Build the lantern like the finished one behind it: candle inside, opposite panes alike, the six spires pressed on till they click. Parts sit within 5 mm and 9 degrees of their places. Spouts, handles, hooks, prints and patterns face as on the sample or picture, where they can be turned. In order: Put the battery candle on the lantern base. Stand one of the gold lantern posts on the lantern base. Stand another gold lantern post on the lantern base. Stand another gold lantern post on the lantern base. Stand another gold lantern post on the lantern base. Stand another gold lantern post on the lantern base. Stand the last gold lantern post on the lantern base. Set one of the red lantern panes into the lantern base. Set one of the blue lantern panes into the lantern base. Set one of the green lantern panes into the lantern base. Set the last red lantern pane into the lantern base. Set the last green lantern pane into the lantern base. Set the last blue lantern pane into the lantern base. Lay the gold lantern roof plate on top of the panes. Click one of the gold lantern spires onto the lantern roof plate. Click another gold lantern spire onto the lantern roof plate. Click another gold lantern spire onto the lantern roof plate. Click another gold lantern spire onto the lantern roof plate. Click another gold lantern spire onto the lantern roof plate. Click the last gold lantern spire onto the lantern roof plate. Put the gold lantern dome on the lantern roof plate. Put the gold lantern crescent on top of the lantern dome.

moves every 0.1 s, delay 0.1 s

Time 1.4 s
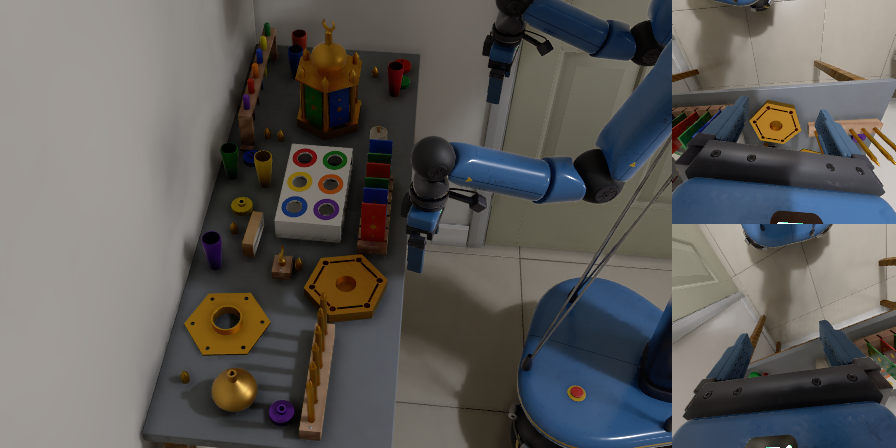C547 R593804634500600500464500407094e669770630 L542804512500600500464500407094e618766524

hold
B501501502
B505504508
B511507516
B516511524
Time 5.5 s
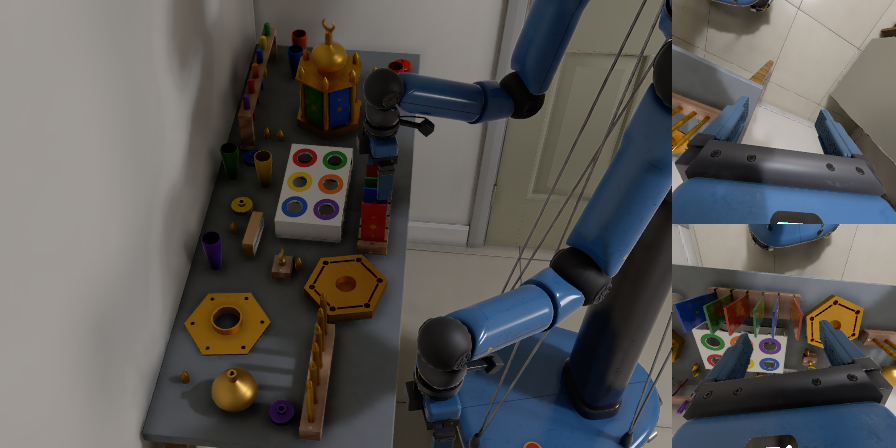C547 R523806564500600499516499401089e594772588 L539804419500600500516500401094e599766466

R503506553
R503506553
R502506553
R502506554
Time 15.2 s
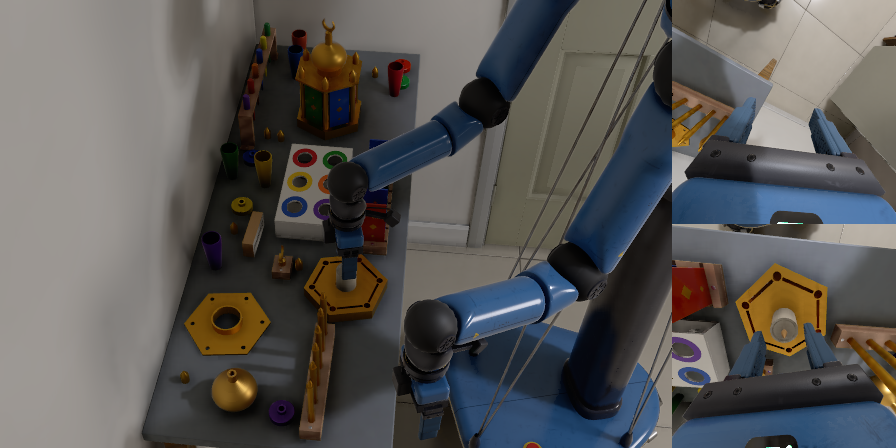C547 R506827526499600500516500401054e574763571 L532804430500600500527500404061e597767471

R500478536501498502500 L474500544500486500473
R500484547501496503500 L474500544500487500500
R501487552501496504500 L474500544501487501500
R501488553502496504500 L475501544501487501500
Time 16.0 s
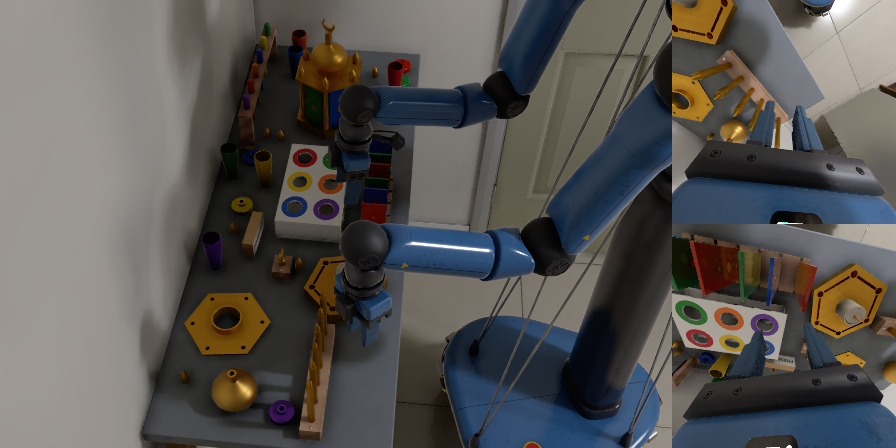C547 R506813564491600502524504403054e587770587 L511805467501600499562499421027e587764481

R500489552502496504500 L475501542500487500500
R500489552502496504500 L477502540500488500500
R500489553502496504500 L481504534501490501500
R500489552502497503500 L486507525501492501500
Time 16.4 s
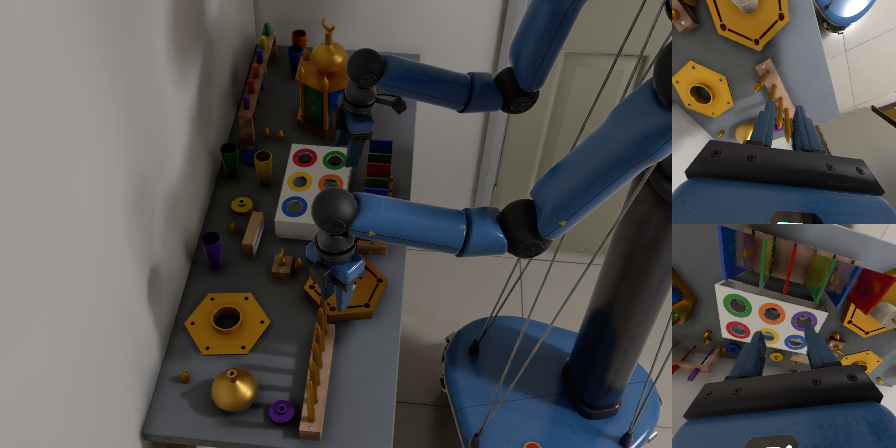C547 R507807590483599503531508405054e593772593 L499806488500600500577499436027e577758488

R500489549502497503500 L491513515500495500500
R500490545502497503500 L496521507500498500500
R500492537502498503500 L499529502
R500494529502498502500 L500535500
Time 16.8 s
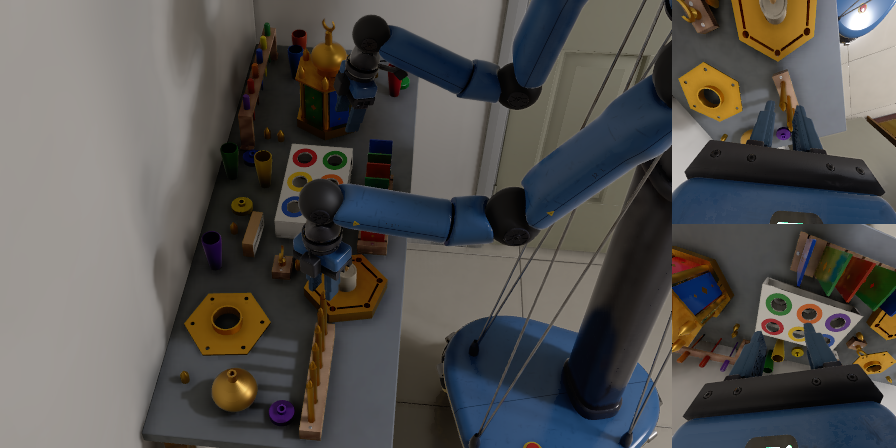C547 R507803611479598504535512407054e594772597 L495814494500600500581499441027e575757490

R500496520502498502500 L500533500
R500497512 L500527500
R500498505 L500518500
L500510500
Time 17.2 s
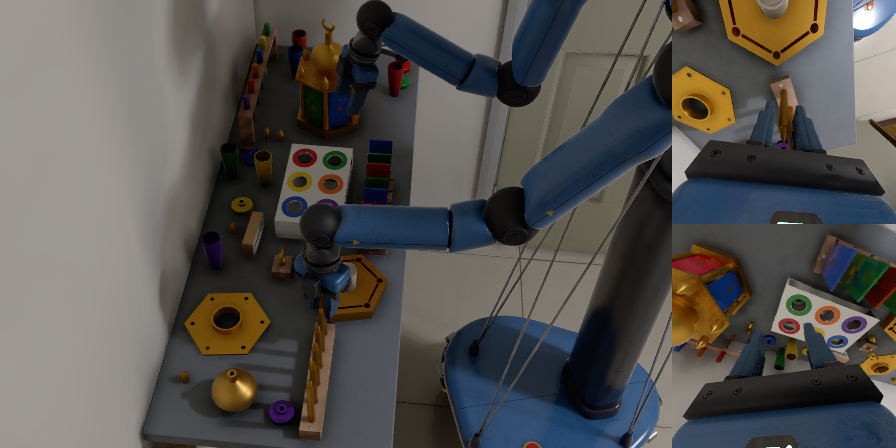C547 R507801619476597506537514408054e594772598 L495827494501600500581499441027e574756490

R500500500 L500504500
hold
hold
L500500500500500500473
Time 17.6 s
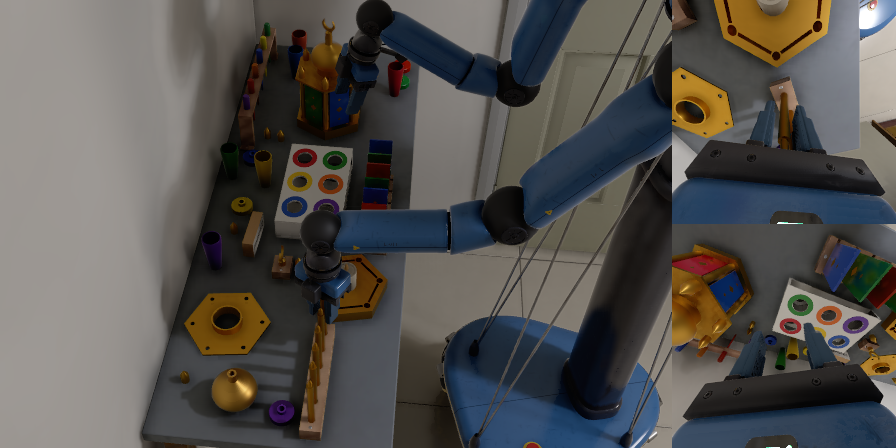C547 R507801619476597506536514408054e594772598 L495829494500600500581500441027e574756490

hold
hold
hold
hold
hold
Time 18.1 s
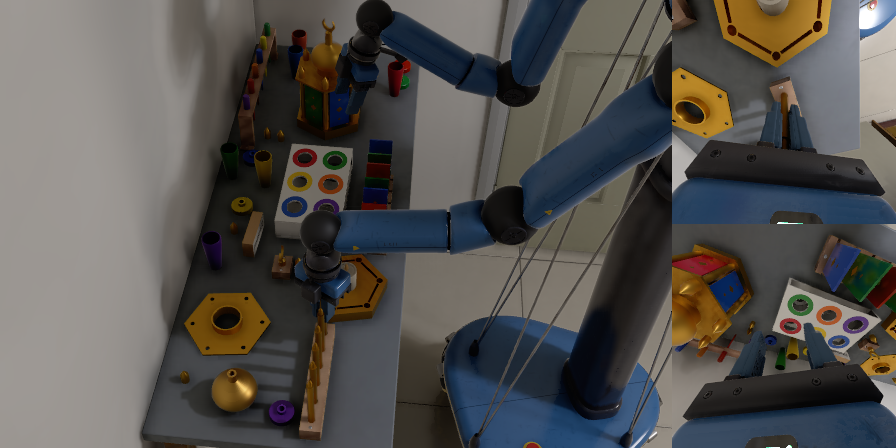C547 R507801619476597506536514408054e594772598 L495829494500600500581500441012e574756490

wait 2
L501492500
L501485500
L501482501
L502481503500501500500
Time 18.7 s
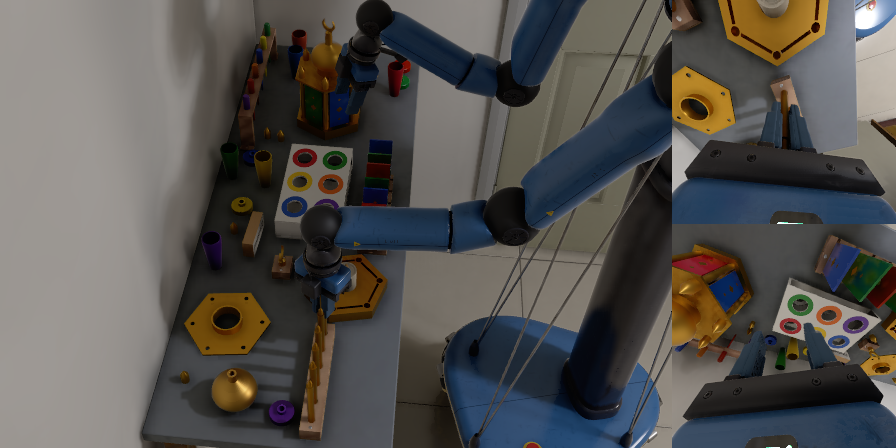C547 R507801619476597506536514408054e594772598 L495825494500600500581500441012e574757490

L507481511500503500500
L512483521500506499500
L519484532500510498500
L524483540500513498500
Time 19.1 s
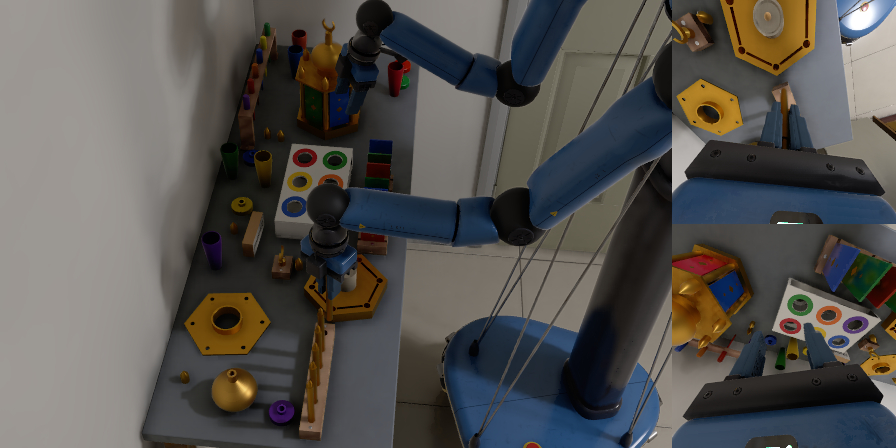C547 R507801619476597506536514408054e594772598 L500816503501600500575499434012e579760493

L526484545500515499500
L525487547500515499500
L521493545501514499500
L515500543501513499500
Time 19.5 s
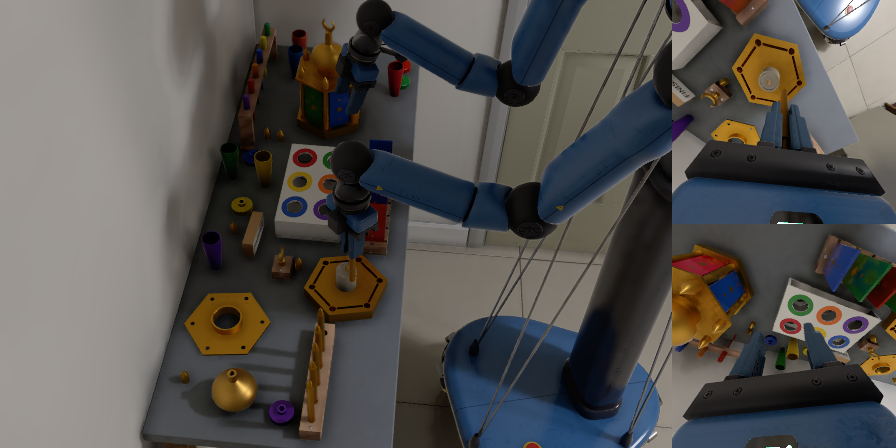C547 R507801619476597506536514408054e594772598 L510811520502600499561498420012e585762498

L508509543501513500500
L503516541501512502500
L501521531501509502500
L500522520501506501500
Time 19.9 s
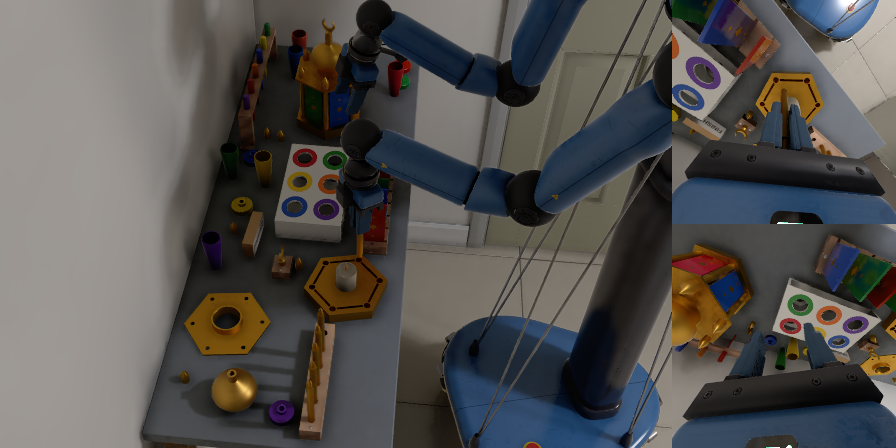C547 R507801619476597506536514408054e594772598 L513816538501600500545499411012e586761505

L500518509
L500511502500501501500
L500505499
hold
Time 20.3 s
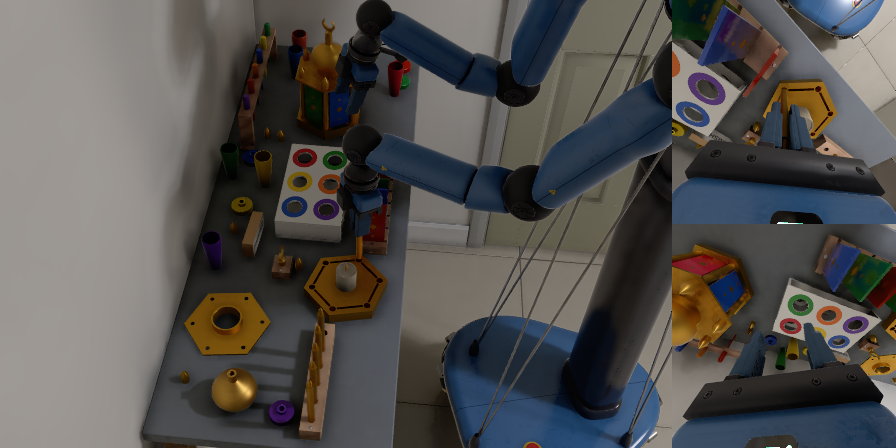C547 R507801619476597506536514408054e594772598 L513823542500600500541500409012e585761507

hold
hold
hold
L500500500
L500502500
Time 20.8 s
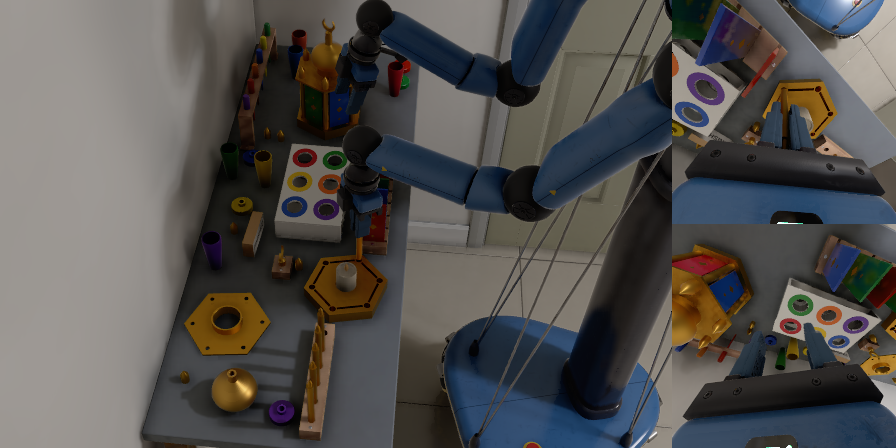C547 R507801619476597506536514408054e594772598 L513823542500600500541500409012e585761507

L500503500
L500504500
L500505500
L500505500
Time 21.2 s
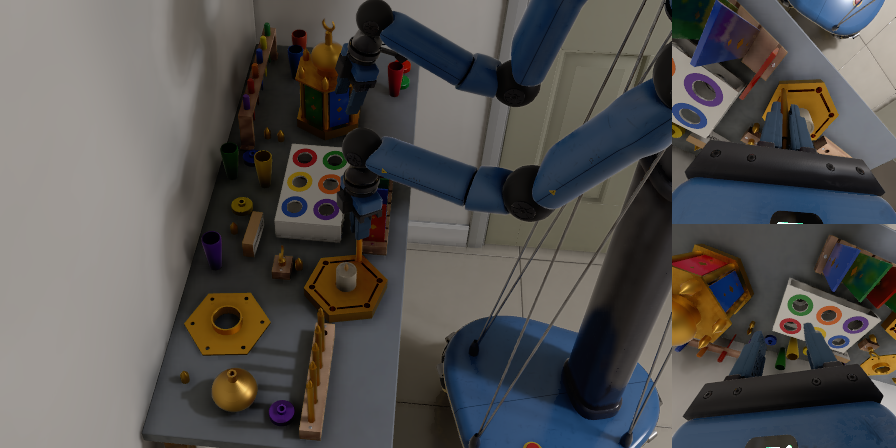C547 R507801619476597506536514408054e594772598 L513825542500600500541500409012e585761507

L500505500
L500505500
L500505500
L500505500
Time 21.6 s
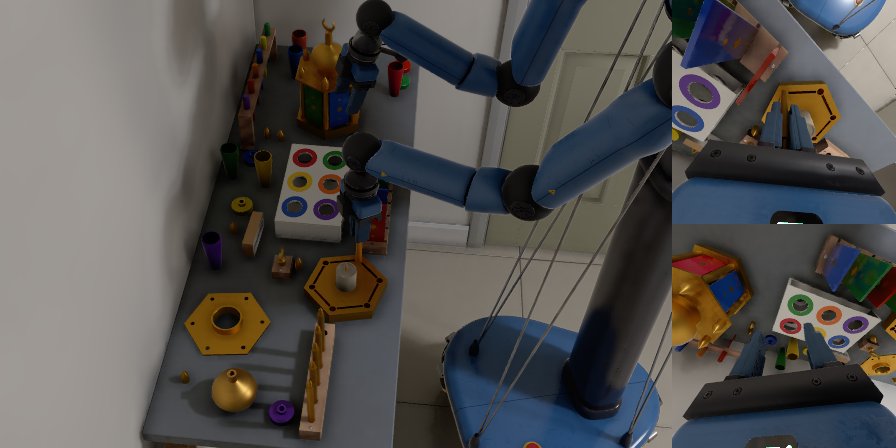C547 R507801619476597506536514408054e594772598 L513827542500600500541500409012e585761507

L500505500
L500504500
hold
hold
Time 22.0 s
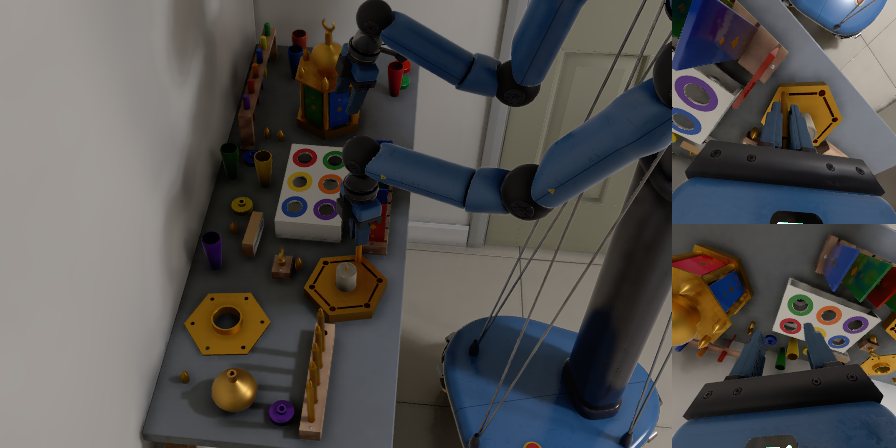C547 R507801619476597506536514408054e594772598 L513829542500600500541500409012e585760507

L501500500500500500515
hold
hold
hold
L500500500
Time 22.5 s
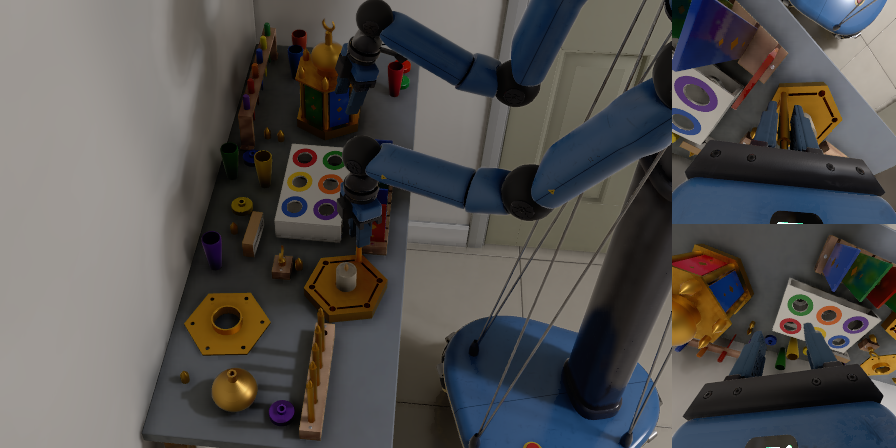C547 R507801619476597506536514408054e594772598 L513829542500600500541500409027e585760507

hold
hold
hold
hold
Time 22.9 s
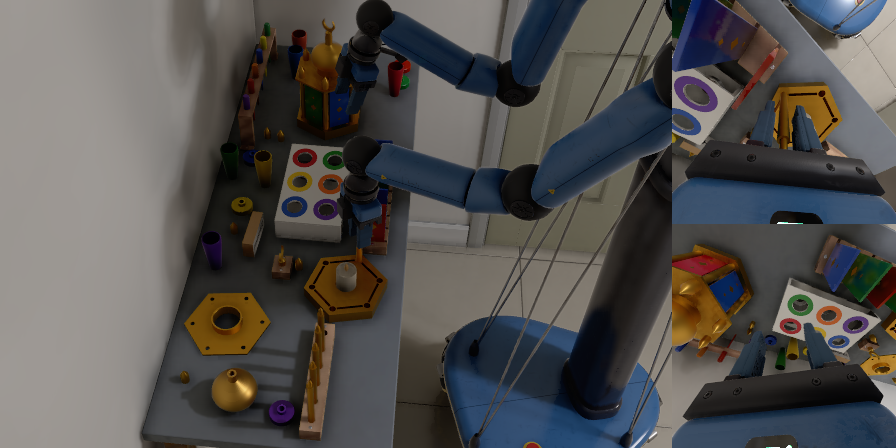C547 R507801619476597506536514408054e594772598 L513829542500600500541500409027e585760507

L500493500
L500485500
L500473500
L500464500
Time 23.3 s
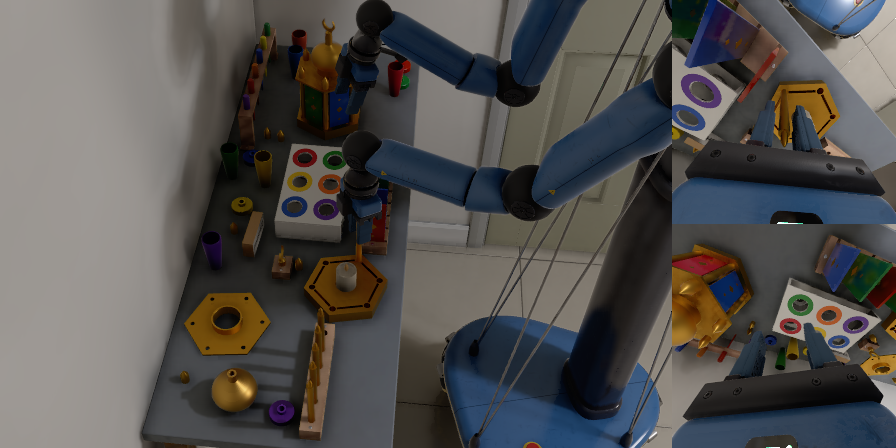C547 R507801619476597506536514408054e594772598 L513825542500600500541500409027e585761507

L500464499
L500470498
L498478492500498499500
L494486484500495500500
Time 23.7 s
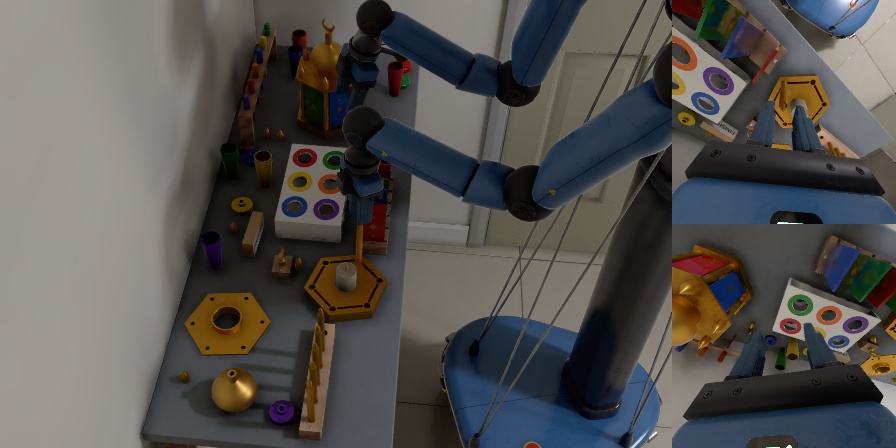C547 R507801619476597506536514408054e594772598 L513809540500600500542500409027e585761507

L490492471500492500500
L487496459500490500500
L485497452500488500500
L484498449500487500500
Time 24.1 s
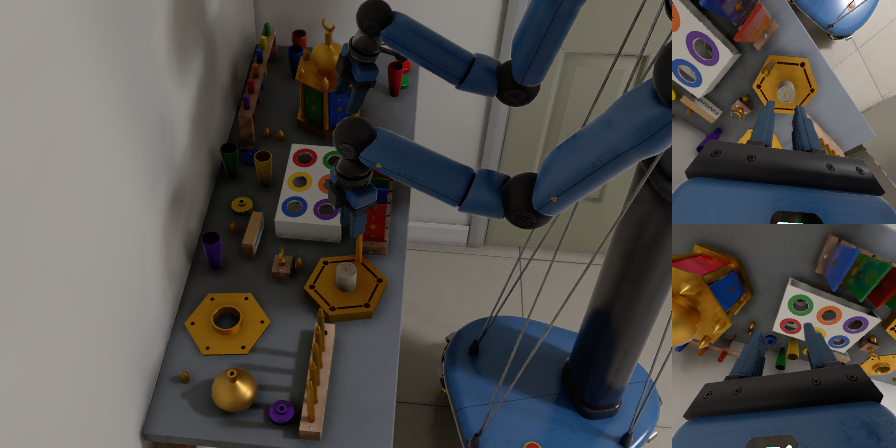C547 R507801619476597506536514408054e594772598 L508807527500600500553500415027e583761503

L483498448500486500500
L483498448499486500500
L484499449499487500500
L485501451499487500500
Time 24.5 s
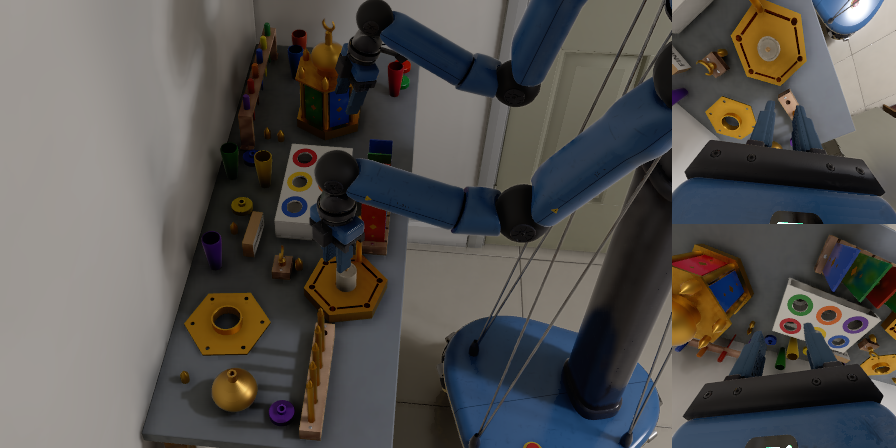C547 R507801619476597506536514408054e594772598 L500806501500600500571500430027e578759492

L486501457500489500500
L489503465500491500500
L493509477499494500500
L496516487499497500500
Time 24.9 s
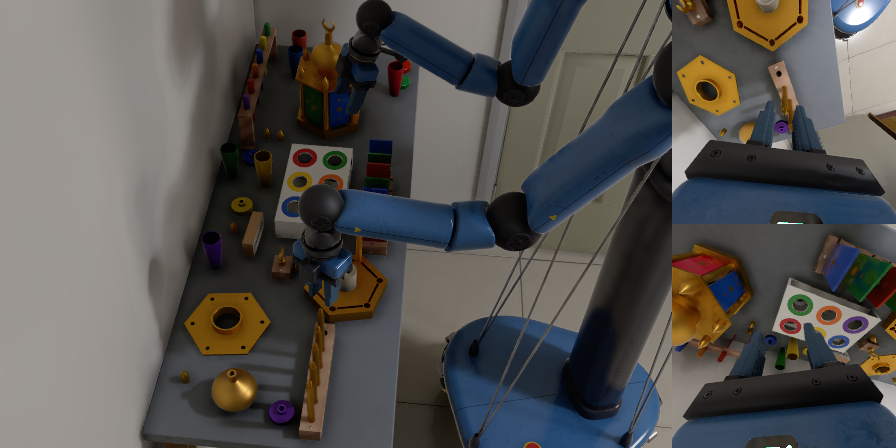C547 R507801619476597506536514408054e594772598 L495808485501600500580500441027e574757487

L498527495
L499535499500499501500
L500535500
L501530500
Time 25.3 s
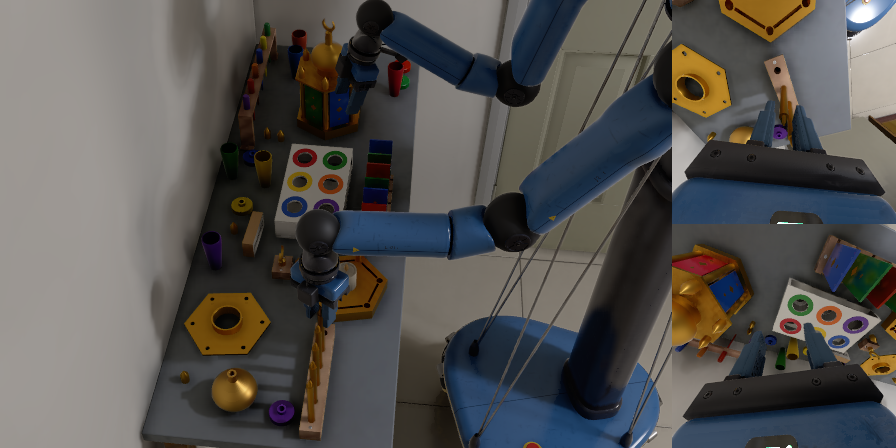C547 R507801619476597506536514408054e594772598 L494821484500600500581500442027e574756486

L500521500
L500512500
L500505500
hold
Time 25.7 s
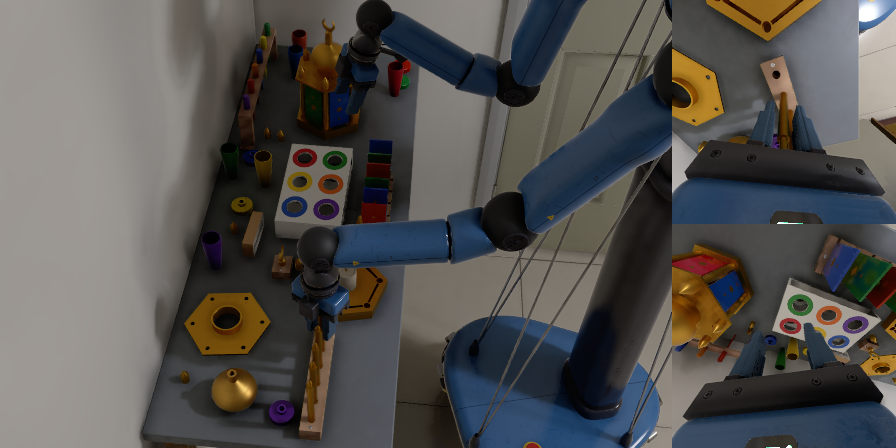C547 R507801619476597506536514408054e594772598 L494829484500600500581500442027e573756486

hold
L501499500500500500473
hold
hold
hold
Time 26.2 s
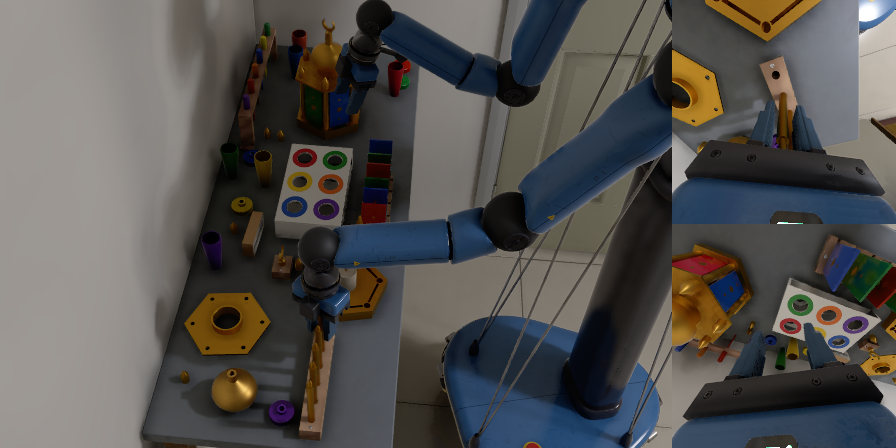C547 R507801619476597506536514408054e594772598 L494829484500600500581500442027e573756486

hold
hold
hold
hold
L500494500
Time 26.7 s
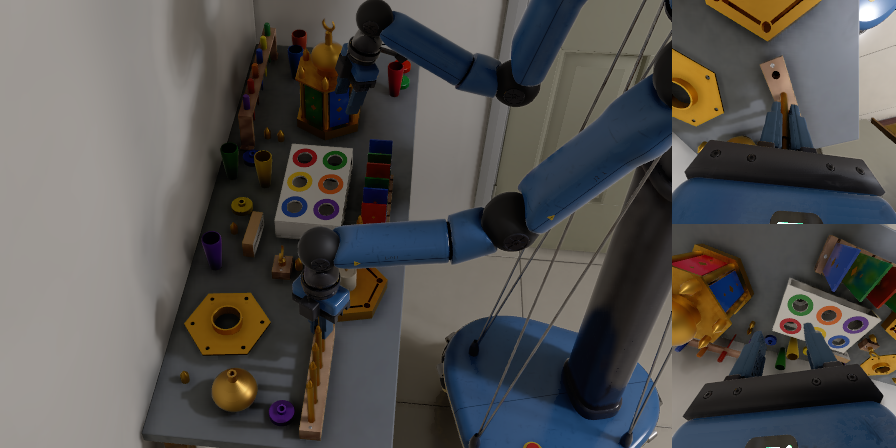C547 R507801619476597506536514408054e594772598 L494829484500600500581500442012e573756486

L500488500
L500484500
L500482502500501500500
L501485507500502500500
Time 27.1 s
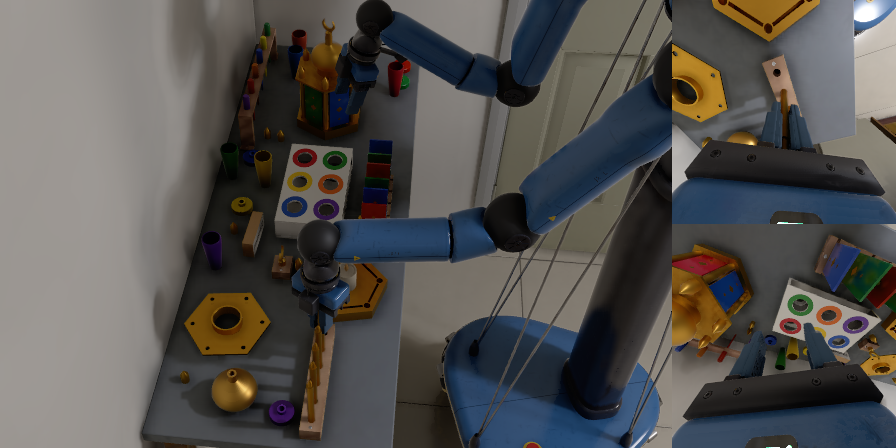C547 R507801619476597506536514408054e594772598 L494824484500600500581500442012e574756486

L501490514500503500500
L501495526500505500500
L501499537500507499500
L501502545500509500500
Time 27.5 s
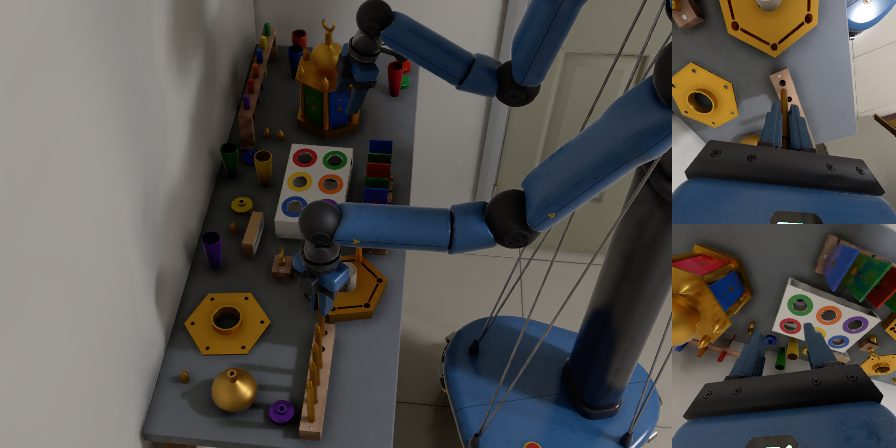C547 R507801619476597506536514408054e594772598 L494820493500600500577500437012e574757489

L501502550500510500500
L501499552500510500500
L501496551501510500500
L501494549501510500500
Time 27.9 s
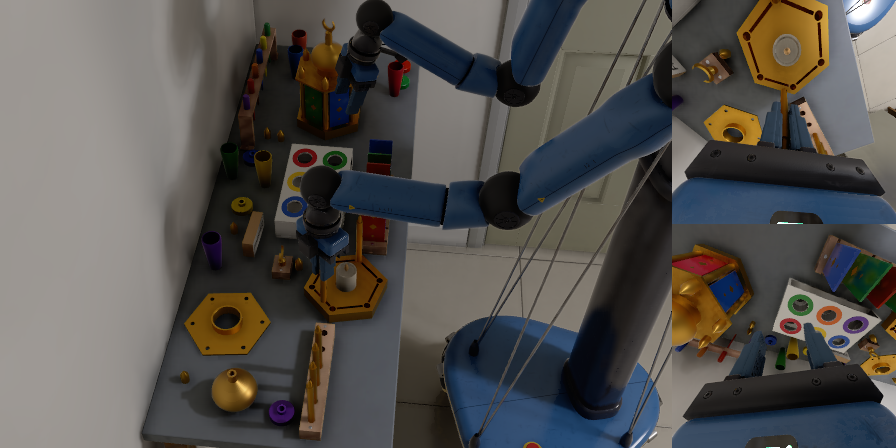C547 R507801619476597506536514408054e594772598 L495820515500600499567500426012e573755497

L502494547500510500500
L501494542500509500500
L501497534501507500500
L501504523501504500500
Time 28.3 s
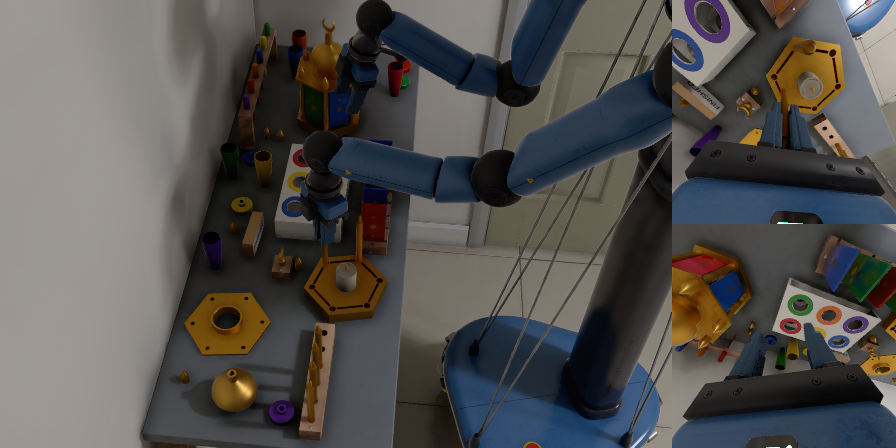C547 R507801619476597506536514408054e594772598 L495818534500600500556500417012e570751507

L500510514500503500500
L500511506
L500508502
L500505500
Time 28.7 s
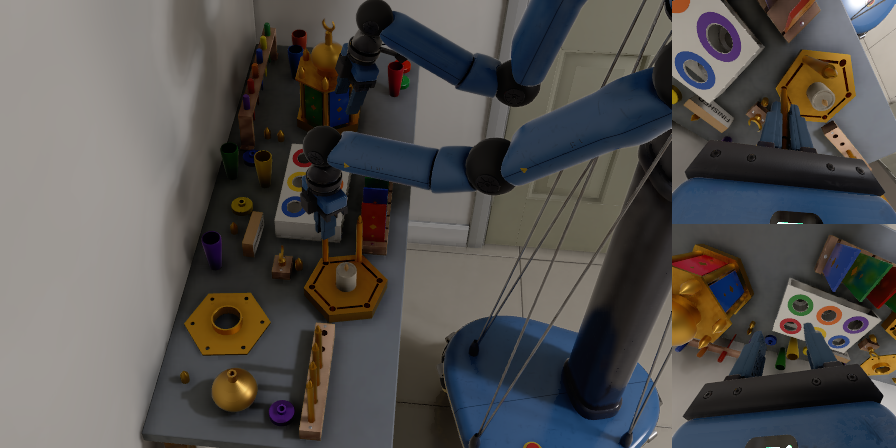C547 R507801619476597506536514408054e594772598 L495822540500600500553500415012e568748511

hold
hold
hold
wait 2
L500501500
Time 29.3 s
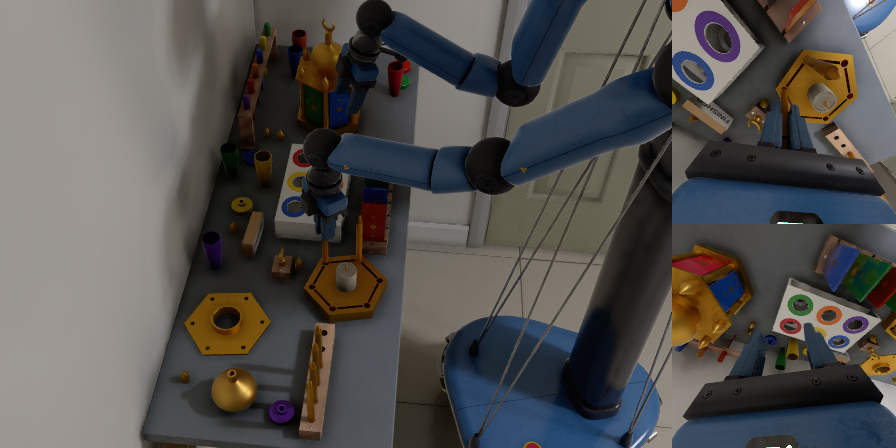C547 R507801619476597506536514408054e594772598 L496823540500600500553500415012e568748511

L500503500
L500504500
L501505500
L501505500
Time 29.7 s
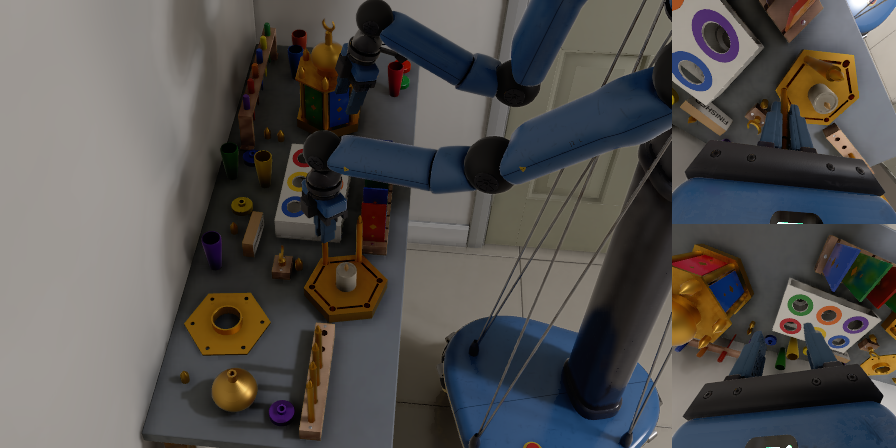C547 R507801619476597506536514408054e594772598 L496825540500600500553500415012e568747511

L500505500
L500505500
L500505500
L500505500
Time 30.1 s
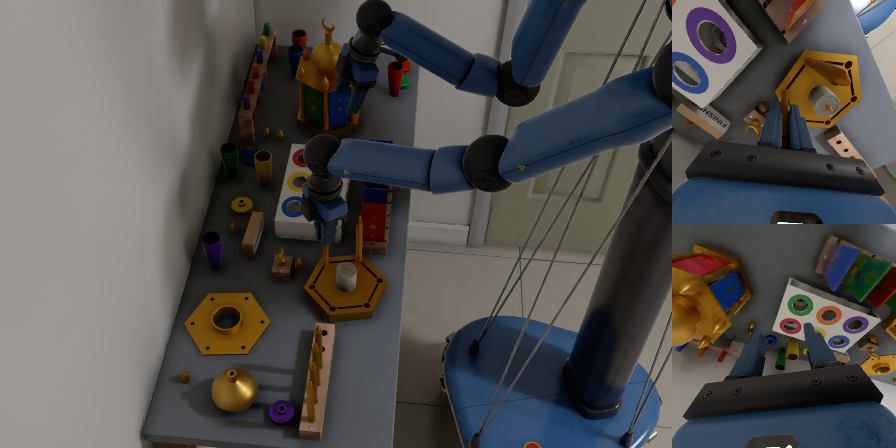C547 R507801619476597506536514408054e594772598 L496827540500600500553500415012e567747511

L500505500
L500504500
hold
hold
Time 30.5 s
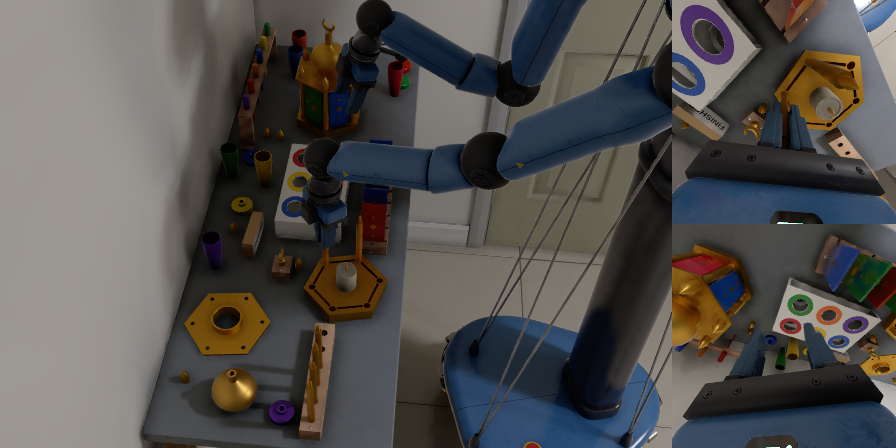C547 R507801619476597506536514408054e594772598 L496829540501600500553499415012e566745512

L500500500500500501515
hold
hold
hold
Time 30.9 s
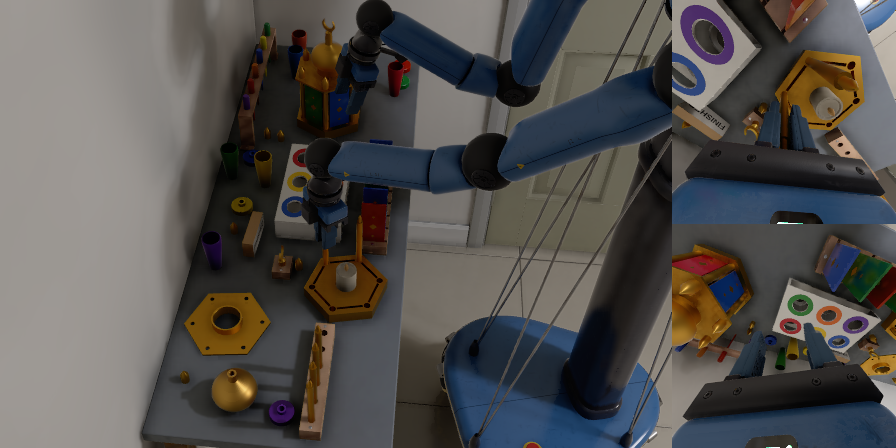C547 R507801619476597506536514408054e594772598 L496829540500600500553500415027e566746511

hold
L500500500
hold
hold
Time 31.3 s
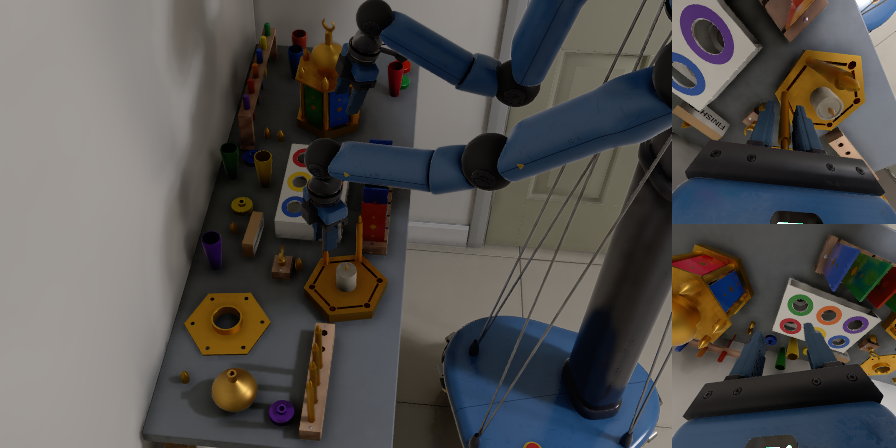C547 R507801619476597506536514408054e594772598 L496829540500600500553500415027e566746512

hold
hold
hold
L500499500
L500494500
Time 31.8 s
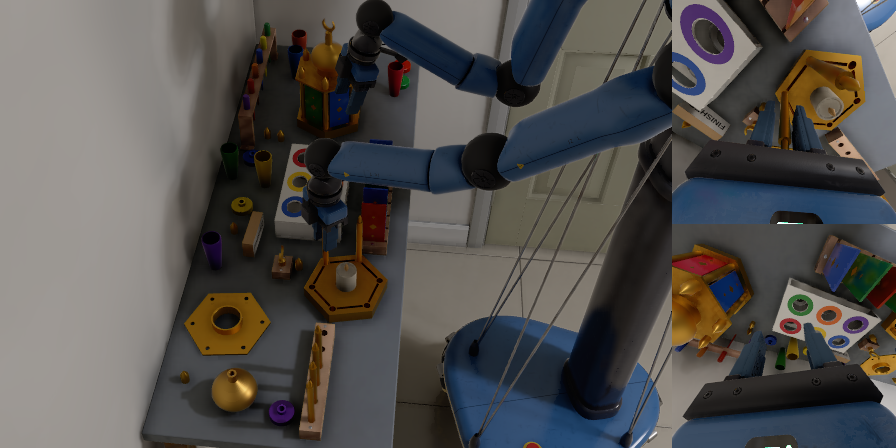C547 R507801619476597506536514408054e594772598 L495829540500600500553500415027e566746512

L500486500
L501475499
L501466499
L501466500
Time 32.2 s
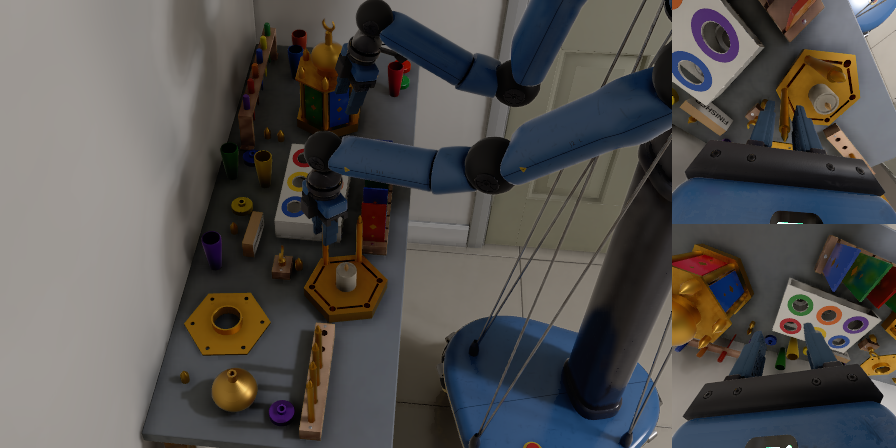C547 R507801619476597506536514408054e594772598 L495823540500600500553500415027e569748511

L500469499
L500477494500499499500
L499485487500497499500
L499491475500495500500
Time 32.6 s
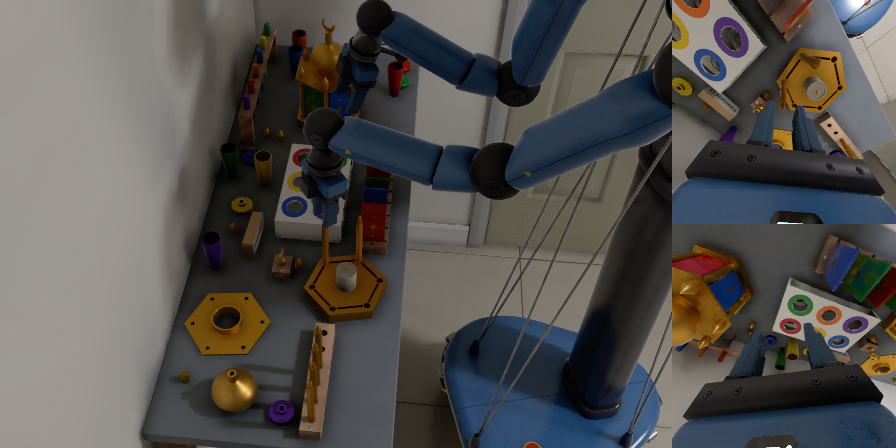C547 R507801619476597506536514408054e594772598 L496810539500600500553500415027e570750509

L499495463500494500500
L499497454500493500500
L499497449500492500500
L499498448500491500500
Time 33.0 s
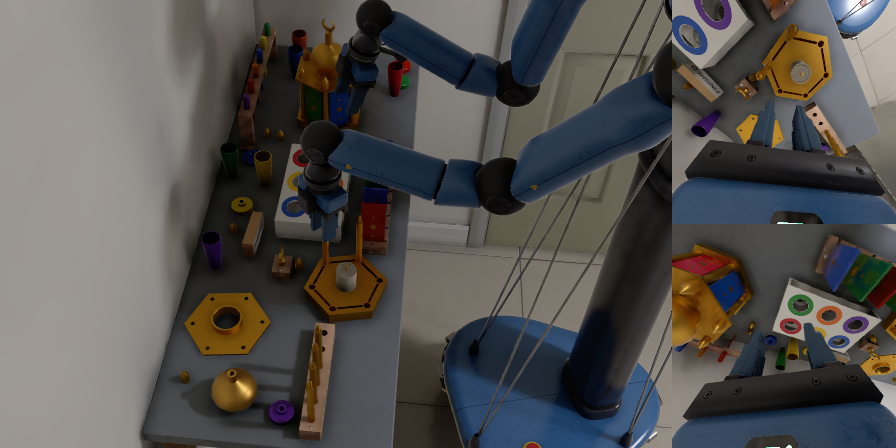C547 R507801619476597506536514408054e594772598 L495807524500600500561500420027e572753502

L498499448500491500500
L498500448500491499500
L498500449499491500500
L498500451499491500500
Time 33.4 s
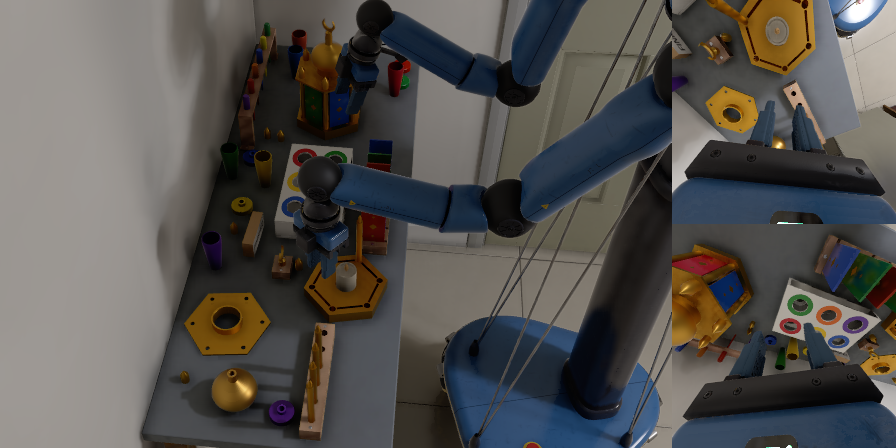C547 R507801619476597506536514408054e594772598 L494806497500600501572500431027e573756490

L499501453500492500500
L499502460500493500500
L499504469499495500500
L499510481499497500500
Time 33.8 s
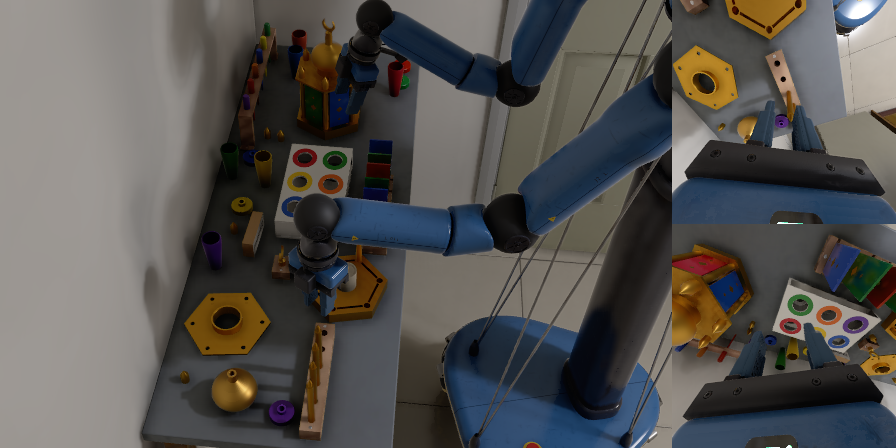C547 R507801619476597506536514408054e594772598 L493807480500600501579500439027e573756484

L500519491
L500529496500499500500
L500535499
L500533501
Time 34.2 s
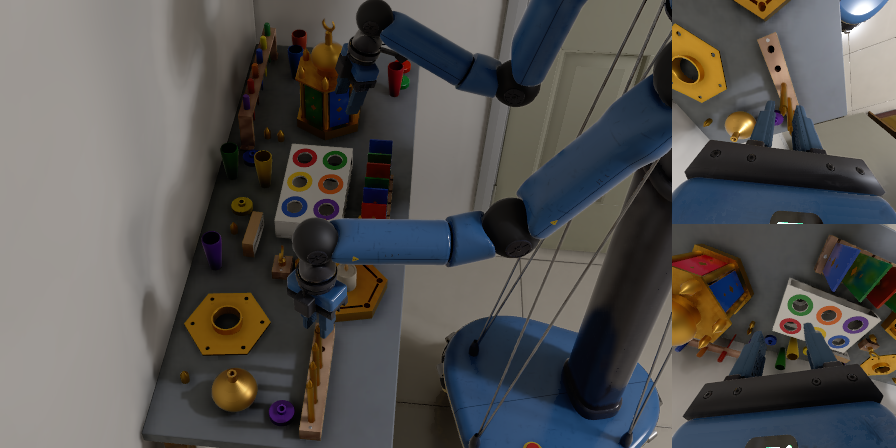C547 R507801619476597506536514408054e594772598 L493815474500600500581500442027e572755482

L500528501
L500519500
L500511500
L500504500
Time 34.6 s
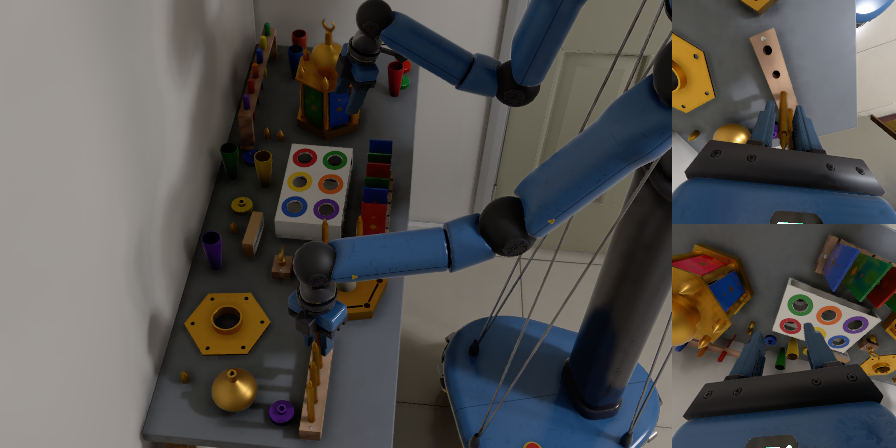C547 R507801619476597506536514408054e594772598 L493828474501600500581500442027e571754482

hold
L500499500500500501473
hold
hold
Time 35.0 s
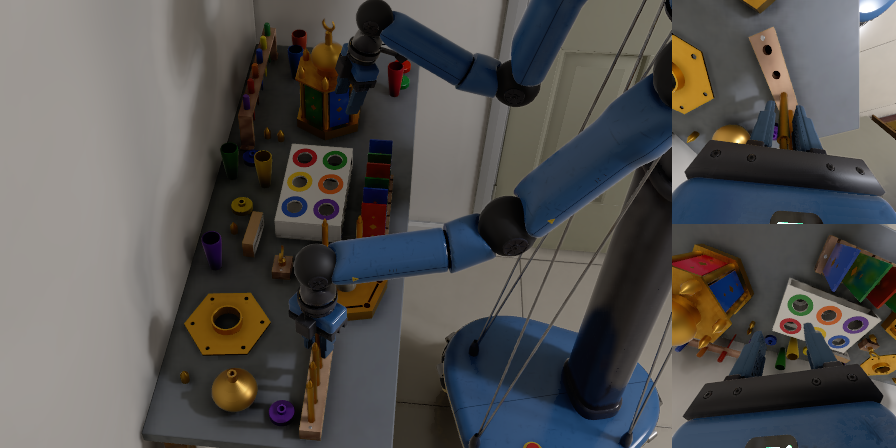C547 R507801619476597506536514408054e594772598 L493829474500600500581500442027e571754482

hold
hold
hold
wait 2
L500494500
